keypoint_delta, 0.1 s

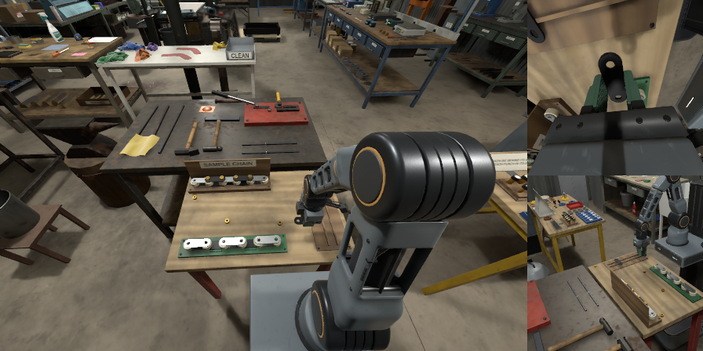R 158 621 341, 1 100 0, 5 0 -100, 28. Base. Camera 724, 0 75 66, 100 0 0

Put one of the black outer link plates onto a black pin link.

R436501488498499489497499511
